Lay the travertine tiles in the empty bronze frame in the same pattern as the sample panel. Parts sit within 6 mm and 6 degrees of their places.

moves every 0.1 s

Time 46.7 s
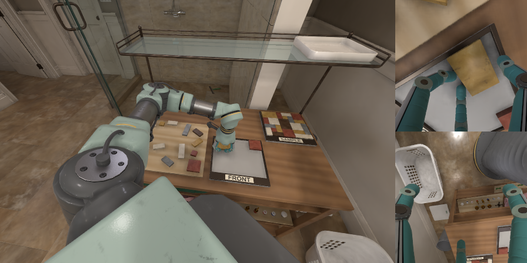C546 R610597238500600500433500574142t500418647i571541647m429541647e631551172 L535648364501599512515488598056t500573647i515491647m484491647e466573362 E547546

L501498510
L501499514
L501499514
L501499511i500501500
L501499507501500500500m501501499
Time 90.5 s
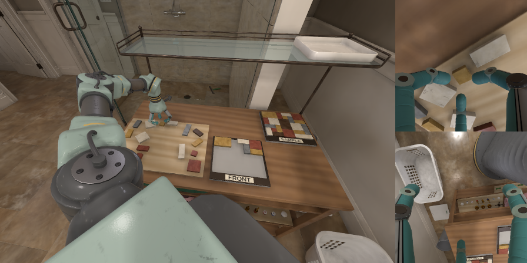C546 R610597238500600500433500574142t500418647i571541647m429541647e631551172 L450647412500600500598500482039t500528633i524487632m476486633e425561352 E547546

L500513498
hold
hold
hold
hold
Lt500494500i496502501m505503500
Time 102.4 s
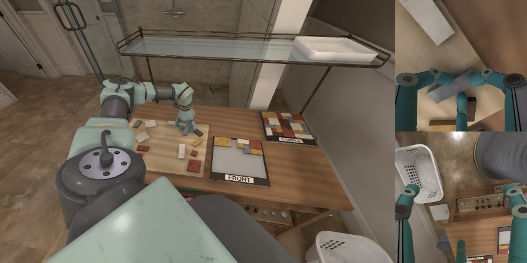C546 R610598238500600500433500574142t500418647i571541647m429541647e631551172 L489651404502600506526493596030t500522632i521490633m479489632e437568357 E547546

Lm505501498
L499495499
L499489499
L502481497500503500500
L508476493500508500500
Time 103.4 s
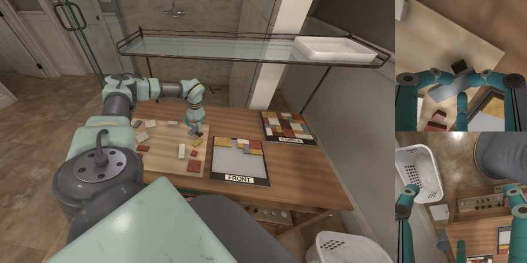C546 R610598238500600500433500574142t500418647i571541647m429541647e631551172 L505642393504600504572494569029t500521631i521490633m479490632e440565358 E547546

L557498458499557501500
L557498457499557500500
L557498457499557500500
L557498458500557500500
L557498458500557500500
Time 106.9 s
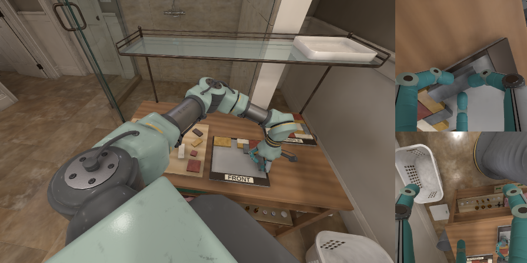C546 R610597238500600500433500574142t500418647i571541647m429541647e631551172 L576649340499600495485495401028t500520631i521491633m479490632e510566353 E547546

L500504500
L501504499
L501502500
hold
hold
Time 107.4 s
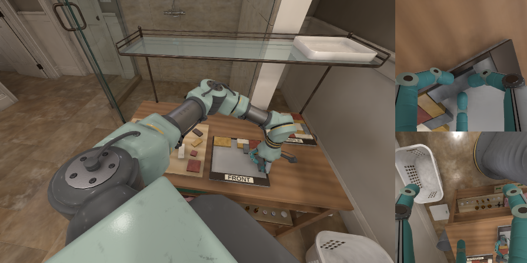C546 R610597238500600500433500574142t500418647i571541647m429541647e631551172 L576651340499600495485495401028t500520631i521491633m479490632e511567352 E547546

hold
Lt500501500
Lt500503501i498499499m502499499
Lt500506502i502496500m498497500
Lt500506501i503496500m497496500
Lt500506501i503496500m497496500
Lt500504501i502498500m498498500
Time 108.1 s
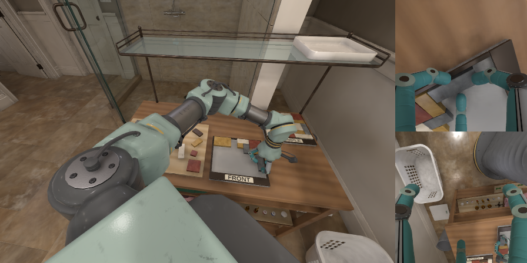C546 R610597238500600500433500574142t500418647i571541647m429541647e631551172 L576651340499600496485495401038t500527632i523486633m476486632e511567352 E547546

Lt500502501
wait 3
L499493499
L497487499
L491479500t500499500
L481477501t500499500
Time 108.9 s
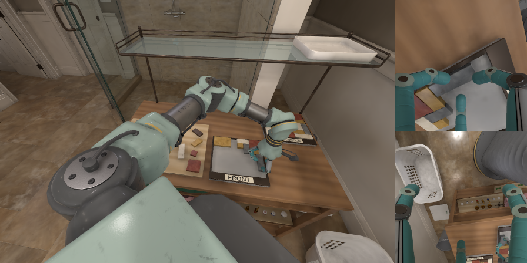C546 R610598238500600500433500574142t500418647i571541647m429541647e630551172 L575646340499600496485495401040t500528633i524486633m476486632e510565353 E547546

L463482502
L445490503501500500500
L428497504
L418498504
L414499503500500500500
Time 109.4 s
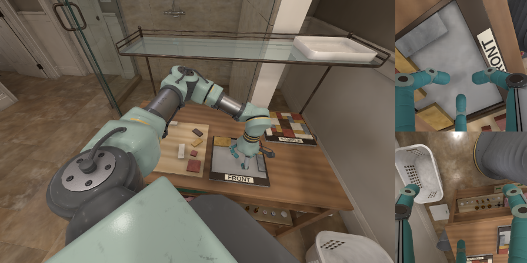C546 R610597238500600500433500574142t500418647i571541647m429541647e631551172 L549643342499600497485497401039t500527633i524486633m476486632e489560361 E547546

L413499503
L413499503
L413499504501500500500
L413499504
L413499503501501500500
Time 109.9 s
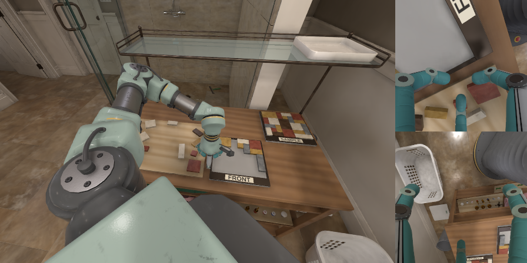C546 R610597238500600500433500574142t500418647i571541647m429541647e631551172 L513643344500600498485498401039t500527633i524486633m476486632e453558362 E547546

L413499503
L414499503
L414499504
L414499503501500501500
L414499503
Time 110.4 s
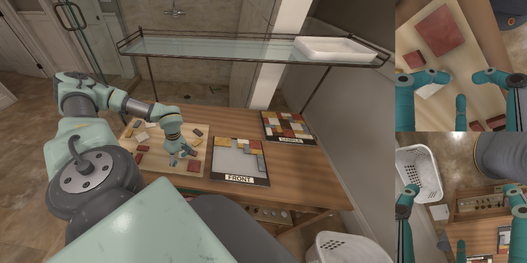C546 R610597238500600500433500574142t500418647i571541647m429541647e631551172 L476643347500600499484499401039t500527633i524486633m476486632e415557346 E547546

L414499503e428501429
L414498503501500500500
L415499503
L422499502
L434499503e474490451
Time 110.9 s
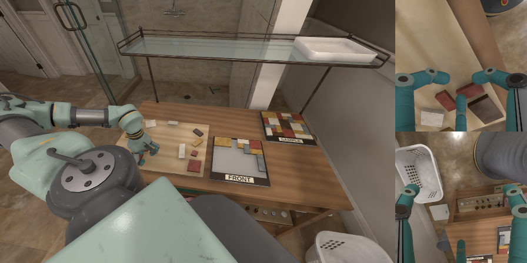C546 R610597238500600500433500574142t500418647i571541647m429541647e632552173 L441643349500600499484499401039t500527633i524486633m476486632e389556316 E547546

L454502502501501501500e485495468
L471506501
hold
L495503499
hold
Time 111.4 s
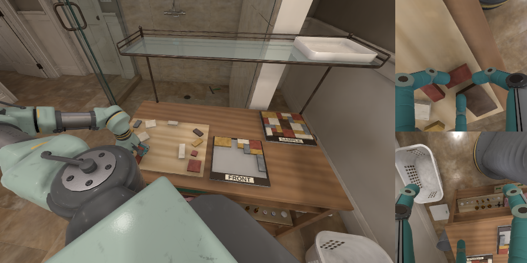C546 R611598238500600500433500574142t500418647i571541647m429541647e632551173 L431645349500600500483500401039t500527633i524486633m476486632e384555307 E547546

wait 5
L501498499
hold
L501498499
hold
hold
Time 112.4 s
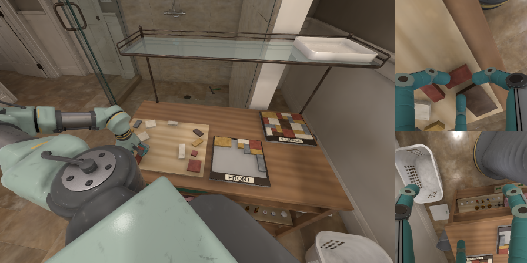C546 R610597238500600500433500574142t500418647i571541647m429541647e632552173 L431645349500600500484500401039t500527633i524486633m476486632e384555307 E547546

L500506499
L500513499e503501508
L500516499e504500510
L500513499e504496511
L500507498
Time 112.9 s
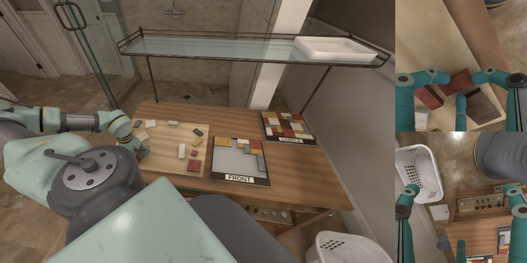C546 R610597238500600500433500574142t500418647i571541647m429541647e632551173 L431650349500600500484500401039t500527633i524486633m476486632e386555310 E547546

hold
hold
hold
Lt500496500i496502500m503502500
Lt500495500i496503500m504503500
Li496503500
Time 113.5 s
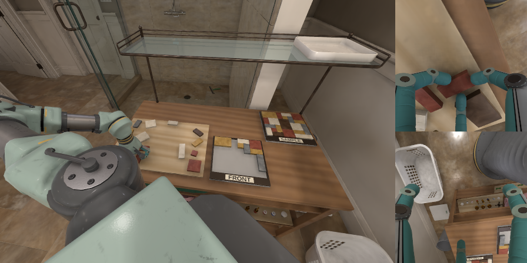C546 R610597238500600500433500574142t500418647i571541647m429541647e632551173 L431651349500600500483500401034t500524633i521487633m478487632e386554311 E547546

Lt500497500i496502500m504502500
Lt500501499i498501499m502501499
Lt500499498i495502497m505502497
Lt500498498i494503496m506503497
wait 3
L499492500
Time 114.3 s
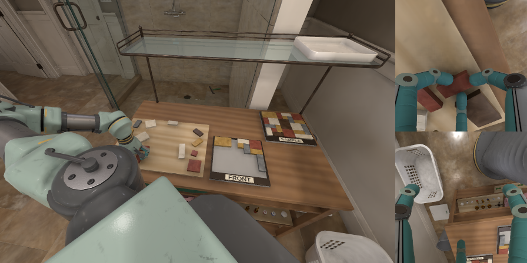C546 R610597238500600500433500574142t500418647i571541647m429541647e632551173 L431651349500600500483500401031t500523632i521489633m479489633e386554311 E547546

L501486500
L507479501
L516477502
L533480505
L549486508e518507537
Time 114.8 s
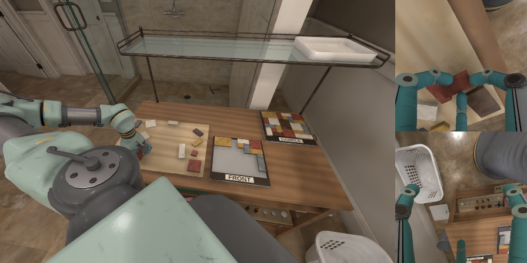C546 R611597238500600500433500574142t500418647i571541647m429541647e632551173 L438643351500600500484500401031t500523632i521489633m479489633e387552312 E547546

L565493511e530512552
L573497514
L577498514
L578498514
L578498513
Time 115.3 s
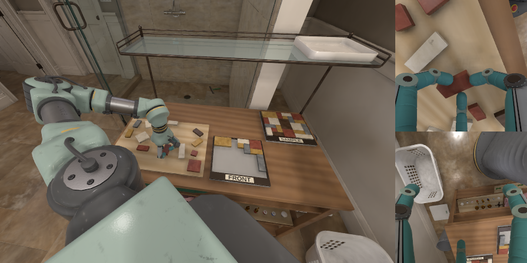C546 R610597238500600500433500574142t500418647i571541647m429541647e631551173 L469642356499600500484500401031t500523632i521489633m479489633e404556337 E547546

L578498513
L578498514500499499500e571503549
L578498514e575500543
L579498515e579499537
L579498514e580502530
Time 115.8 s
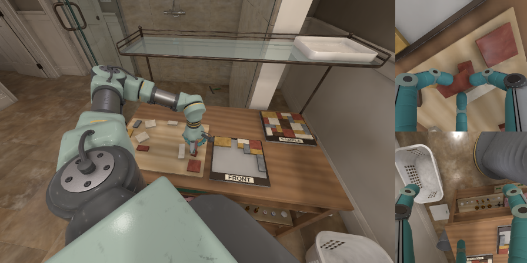C546 R610597238500600500433500574142t500418647i571541647m429541647e631551172 L503642362500600500484499401031t500523632i521489633m479489633e434557357 E547546

L578498514501500500500
L578498513
L578498514
L577498513
L570498512
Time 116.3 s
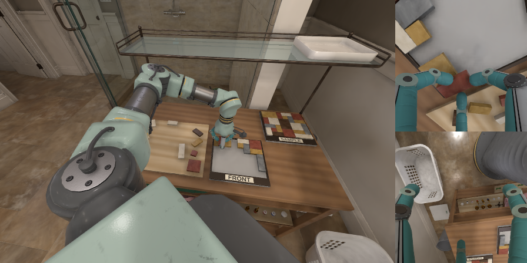C546 R610597238500600500433500574142t500418647i571541647m429541647e631551172 L536642368499600500485500401031t500523632i521489633m479489633e467559364 E547546

L559499510
L541503507
L525507504500499499500
L510507502
hold
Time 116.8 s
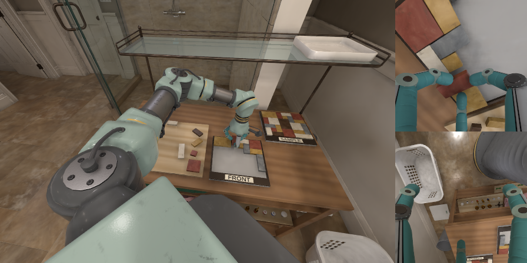C546 R610597238500600500433500574142t500418647i571541647m429541647e631551172 L551644371500600500485500401031t500523632i521489633m479489633e484561362 E547546

hold
hold
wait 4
L498499499
hold
hold
